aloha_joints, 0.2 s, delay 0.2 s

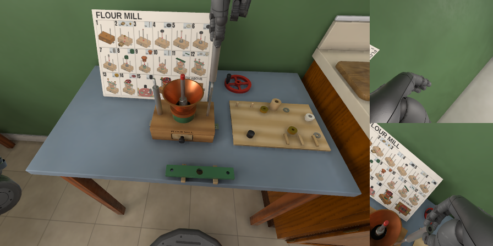R joints 129 24 -90 96 -95 88 -107, 505 -39 1114, 0 0 -100, 100 -1 0, 9, tips 15 34 124, 24 57 126, 6 58 125, -10 43 56, -22 42 51. L joints -36 50 26 133 -103 -57 -41, 309 441 1122, 0 0 100, -97 -26 0, 96, tips 15 11 123, 21 -104 125, 4 -105 125, -12 -105 122, -28 -103 103. Torso joints 213. Base. Head 4 45. Camera 132 7 1292, 62 4 -79, 6 -100 -1
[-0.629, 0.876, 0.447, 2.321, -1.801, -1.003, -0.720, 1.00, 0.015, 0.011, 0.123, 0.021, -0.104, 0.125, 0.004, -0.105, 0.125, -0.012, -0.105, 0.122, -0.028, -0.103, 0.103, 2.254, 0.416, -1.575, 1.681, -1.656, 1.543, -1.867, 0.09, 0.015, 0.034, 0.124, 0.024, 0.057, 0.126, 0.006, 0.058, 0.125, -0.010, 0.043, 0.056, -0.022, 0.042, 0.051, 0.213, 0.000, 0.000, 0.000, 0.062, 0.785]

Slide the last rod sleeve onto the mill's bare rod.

[-0.628, 0.876, 0.447, 2.321, -1.802, -1.003, -0.720, 1.00, 0.015, 0.011, 0.124, 0.021, -0.104, 0.124, 0.004, -0.105, 0.125, -0.012, -0.105, 0.122, -0.028, -0.103, 0.104, 2.240, 0.425, -1.583, 1.702, -1.671, 1.532, -1.853, 0.00, 0.019, 0.048, 0.120, 0.022, 0.048, 0.123, 0.005, 0.052, 0.123, -0.010, 0.044, 0.056, -0.022, 0.042, 0.051, 0.213, 0.000, 0.000, 0.000, 0.062, 0.785]
